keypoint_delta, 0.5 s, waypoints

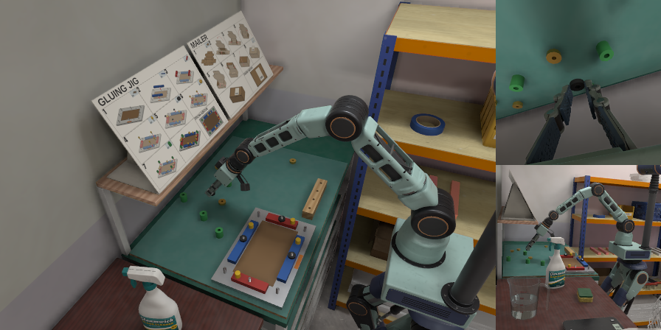R -156 899 1006, -50 82 28, -50 -1 -86, 25. Base. Camera 1010, -2 62 79, 100 3 0

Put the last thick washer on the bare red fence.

R563480324503501494522502538 B500500500
